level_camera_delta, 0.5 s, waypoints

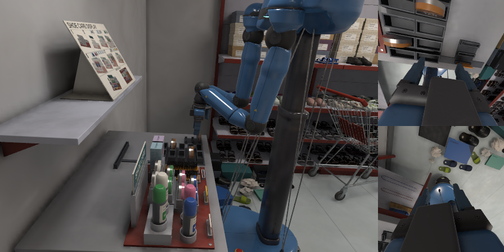R 132 574 1721, -1 100 0, 78 1 62, 59. L 64 482 1253, -7 100 4, 0 -4 100, 78. Base. Camera 1421, 2 35 94, 100 -5 0

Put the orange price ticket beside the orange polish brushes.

R500500500 L529550607496500492500
